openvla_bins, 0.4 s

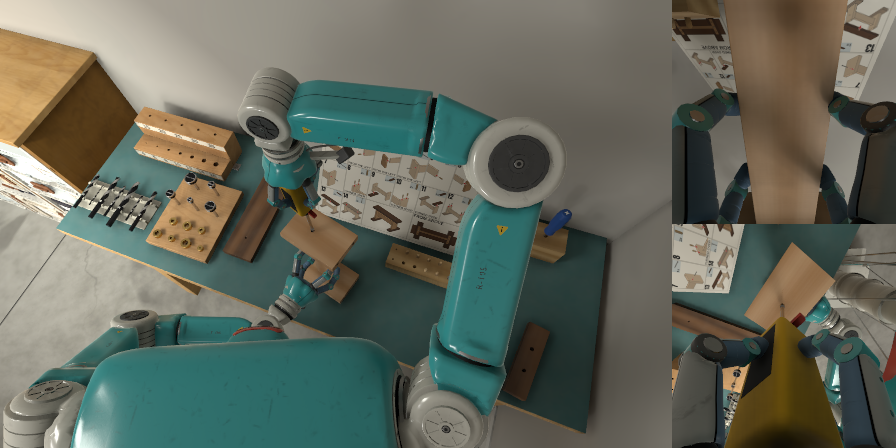R -67 -54 677, 6 43 90, -70 66 -27, 34, tips 0 -25 121, 24 0 121, 0 23 122, -24 0 122. L -28 86 947, 59 -74 32, -53 -5 85, 79, tips 0 47 123, 45 0 122, 0 -45 122, -48 0 123. Base. Camera 1025, -7 -44 -90

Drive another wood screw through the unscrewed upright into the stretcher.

128 128 129 128 128 128 39 128 128 128 128 128 128 128 128 128 128 128 128 128 128 128 128 128 128 130 128 128 128 128 128 128 128 128 128 128 128 128 128 128 128
